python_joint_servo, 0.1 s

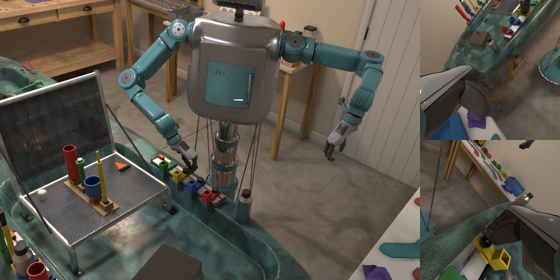R joints 34 41 -67 100 63 -44 -28, 358 -102 32, 0 1 -100, 28 96 1, 0, tips 28 54 119, 20 56 125, 8 57 124. L joints 54 88 -58 104 96 -68 -26, 363 460 247, -24 20 -95, -73 61 31, 40, tips 15 -19 124, 24 -74 125, 6 -74 126. Torso joints 467. Base. Camera 1637 217 1066, -82 -15 -55, -22 97 6
right.servo_j([0.586, 0.712, -1.168, 1.745, 1.096, -0.770, -0.492])
right.gripper.move(0.000)
right.move_thumb(0.028, 0.054, 0.119)
right.move_index(0.020, 0.056, 0.125)
right.move_middle(0.008, 0.057, 0.124)
left.servo_j([0.945, 1.537, -1.009, 1.811, 1.671, -1.183, -0.460])
left.gripper.move(0.040)
left.move_thumb(0.015, -0.019, 0.124)
left.move_index(0.024, -0.074, 0.125)
left.move_middle(0.006, -0.074, 0.126)
torso.move(0.467)
base.move(0.000, 0.000, 0.000)

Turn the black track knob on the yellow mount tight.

right.servo_j([0.553, 0.729, -1.146, 1.770, 1.003, -0.756, -0.374])
right.move_thumb(0.020, 0.072, 0.108)
right.move_index(0.020, 0.037, 0.117)
right.move_middle(0.005, 0.044, 0.117)
left.servo_j([0.946, 1.535, -1.008, 1.814, 1.667, -1.185, -0.454])
left.move_thumb(0.016, -0.020, 0.124)
left.move_middle(0.006, -0.073, 0.125)
